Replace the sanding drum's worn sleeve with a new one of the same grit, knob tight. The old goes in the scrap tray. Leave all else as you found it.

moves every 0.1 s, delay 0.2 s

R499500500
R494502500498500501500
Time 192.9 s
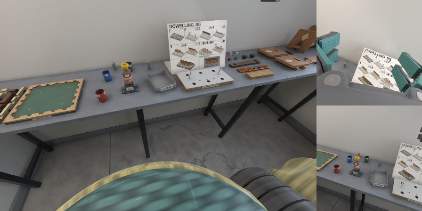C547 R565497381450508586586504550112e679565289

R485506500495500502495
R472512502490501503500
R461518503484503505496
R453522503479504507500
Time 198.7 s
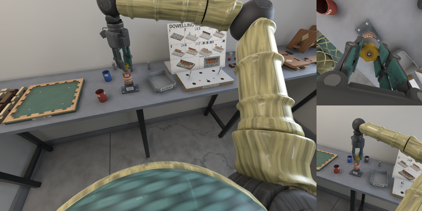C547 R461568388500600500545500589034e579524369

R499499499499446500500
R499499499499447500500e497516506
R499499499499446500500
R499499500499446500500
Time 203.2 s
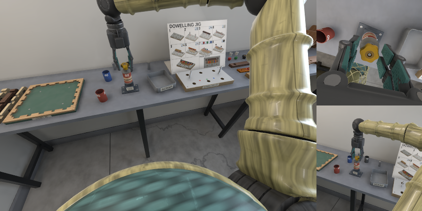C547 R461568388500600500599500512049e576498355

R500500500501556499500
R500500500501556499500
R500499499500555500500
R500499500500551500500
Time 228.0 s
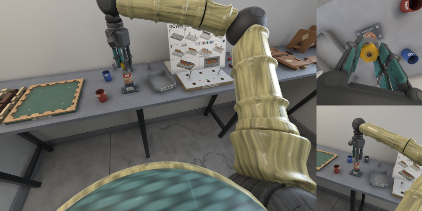C547 R461567388500600500402500520034e578527370

R499497499500447500500
R499496499500450500500e500500500
R499498499500458500500e501492497
R499499500500475500500
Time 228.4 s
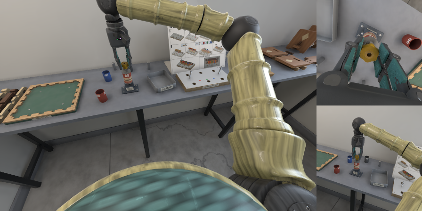C547 R461566388500600500416500445034e577531372

R500500500499491500500
hold
R500500499500500500500
R499499499
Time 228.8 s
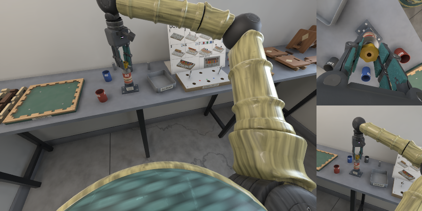C547 R461566388500600500431500428034e578530371

R499495500
R500490500
R500486499
R499484498500501500500
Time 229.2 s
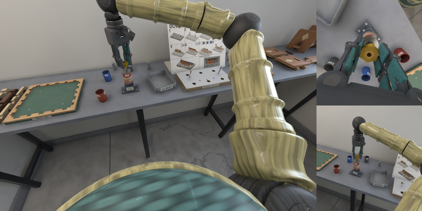C547 R461564388500600500431500428034e577529371

R496483493500505500500
R493486485500510500500
R489498474500516500500
R487512467500522500500
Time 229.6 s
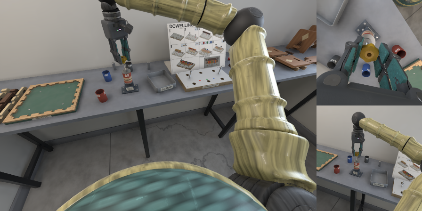C547 R460558385500600500425500433034e576525370

R487524468500526500500
R489532473500528500500
R491536479500529500500
R493538483500529500500
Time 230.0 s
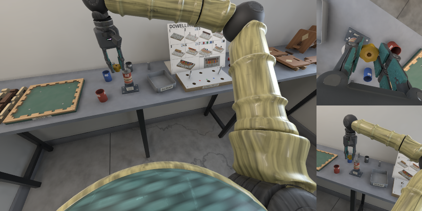C547 R454566372500600500406500465034e573523369

R495540487500529500500e497509504
R496542490500529500500
R497544493499527501500
R498542495500523501500
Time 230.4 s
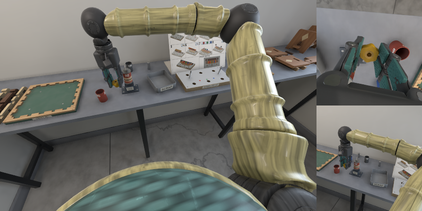C547 R452584366501600500400501508034e571525371

R500534497500517500500
R500524498500509500500
R500516499500504500500
R500511500
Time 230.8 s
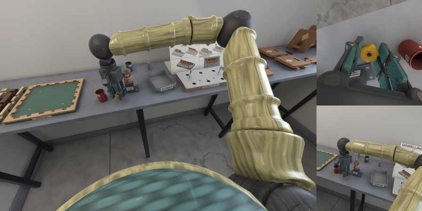C547 R451599364500600500406500533034e570529372

hold
hold
hold
hold
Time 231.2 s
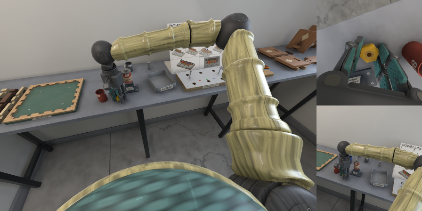C547 R451602365500600500406500534034e570530373

R499500500500500500520
hold
hold
hold
R500498500
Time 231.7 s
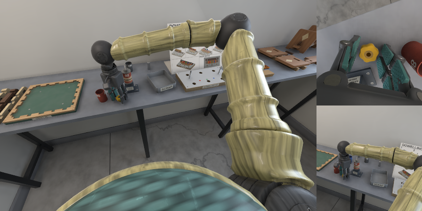C547 R451602365500600500406500534054e570530373

R500489500
R500478500500502501500
R500470500502511502500
R500468500505521504497e507479491
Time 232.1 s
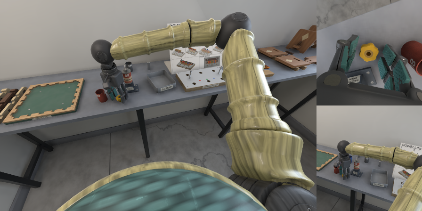C547 R451599365500600500406500534054e570528372

R500470501506526505500
R500472503505529506500
R501473504504529507500
R501475504504528507500
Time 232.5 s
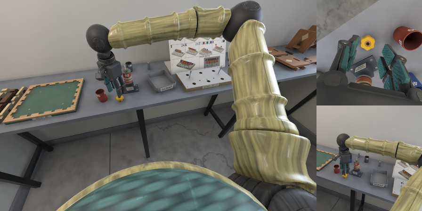C547 R451586365495600507422492561051e574518367

R501476504504529508500
R501477505504529509497
R502478506503528510500e512486490
R502479507503528511496e512488491
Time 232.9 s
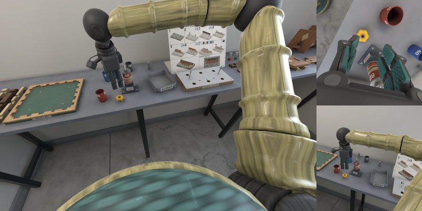C547 R452575367489598517456480588051e578509362

R502480509502528511500
R503480510501527511500
R504482511501527512500
R505483514501527513500
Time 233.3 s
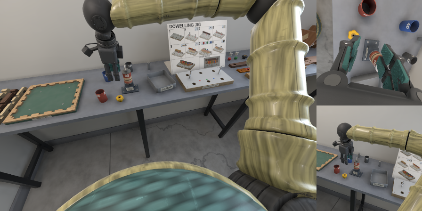C547 R453566370482595526499473596047e583504358

R505485517501527514497
R506486519500527515500
R507491521499526515500e516502496
R508497524499525516500e516506498
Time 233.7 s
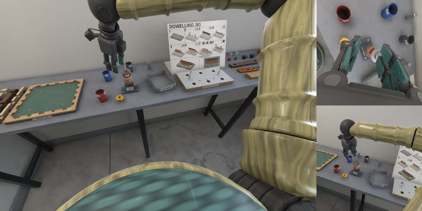C547 R455559377476590535542477588044e589501354

R508506525499525516500e516509500
R508513522499523515500
R505520514499516511500
R502523506499508507500
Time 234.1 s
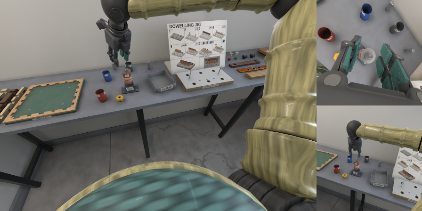C547 R458559387470585544575492566044e595504354

R501519501500504503500
R500514500500501501476
R499507499
hold
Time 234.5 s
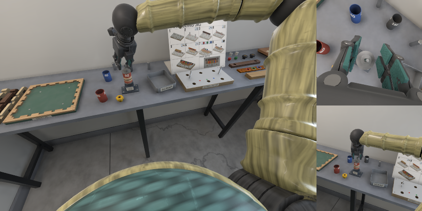C547 R460568390468583547583500556044e597508355

R500500499
hold
hold
R500490500
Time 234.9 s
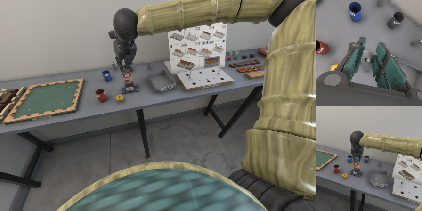C547 R460569390468583546583500556025e597508356

R500479500
R500471499
R500470498
R504475493
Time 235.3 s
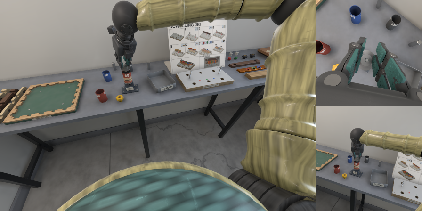C547 R460562390468583546583501556025e597505354

R510484485
R518501476e518500492
R522518470e521506494
R522534471e519511497
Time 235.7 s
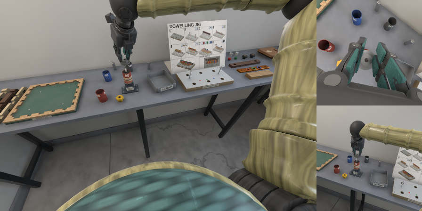C547 R464556384468583546583500556025e602503350

R518543475500501499500e514513501
R513549481e508515506
R509551486e503518510
R506551491
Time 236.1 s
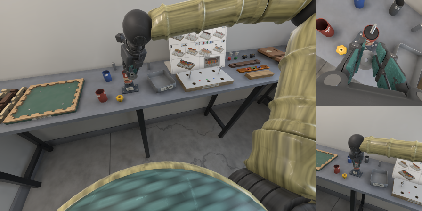C547 R472573373469582547583500556025e608508350

R504549494
R502540496
R501529498
R500519499
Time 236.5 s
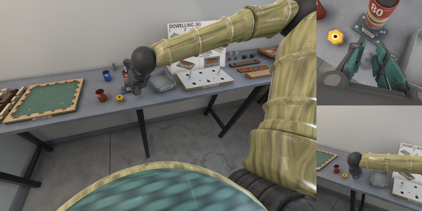C547 R474593370469583547583500555025e607516355

R500512499
R500506499
R500502500
hold
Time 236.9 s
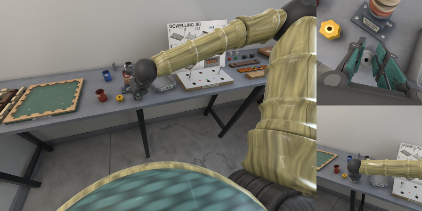C547 R474600370469583547583500555025e606518357

hold
R499500500500500500515
hold
hold
hold
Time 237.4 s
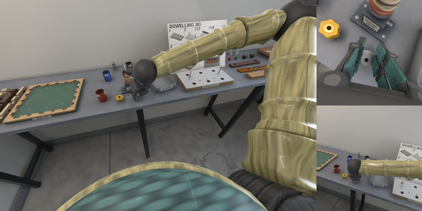C547 R474600370469583547583500555039e606518357

R500498500
R500492500
R499483501500500500517
R496471504
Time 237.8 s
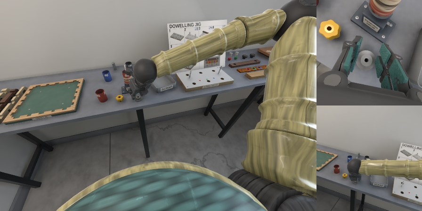C547 R474598370469583547583500556040e606517357

R491463510500500500530e499487494
R483469520500499500500
R478482529
R477492531
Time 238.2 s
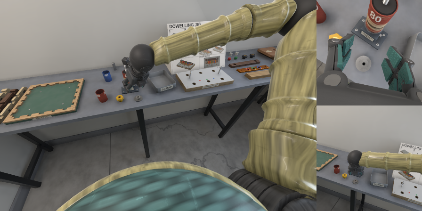C547 R470586375469583547583500556070e605513355

R481497527
R486500520
R490501515
R493500509
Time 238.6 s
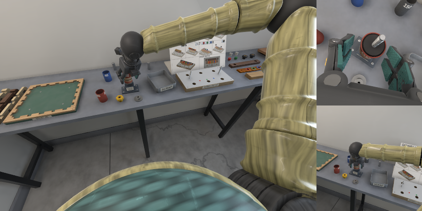C547 R462583387469583546583500556070e598512358

hold
hold
R501500499500500500469
hold
